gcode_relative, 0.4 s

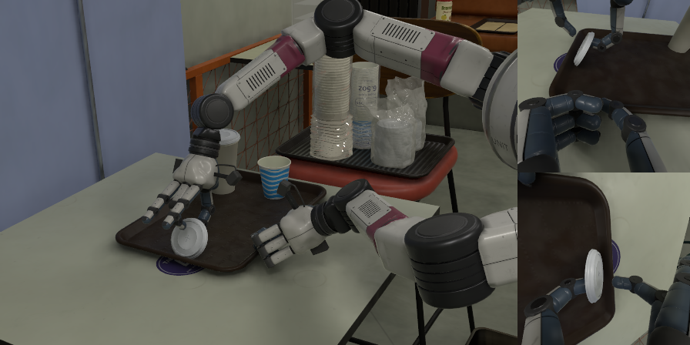R 717 -373 59, 32 32 -89, 64 62 46, 25, tips 0 -24 129, 23 103 129, 0 19 130, -23 103 129. L 584 -320 32, 61 -60 -52, -70 -71 0, 0, tips 0 0 145, 23 -11 108, 0 -11 108, -23 -11 108. Camera 870 786 648, -23 -90 -38, -96 26 -3

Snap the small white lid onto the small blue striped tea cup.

T1 G91 G1 X0.0 Y0.0 Z0.0 A0.0 B0.0 C0.0 S12.7
T1 M100 (thumb) 0.0 4.5 -0.6
T1 M100 (middle) 0.0 -5.8 0.0
T2 G91 G1 X0.0 Y0.0 Z0.0 A0.0 B0.0 C0.0 S1.3
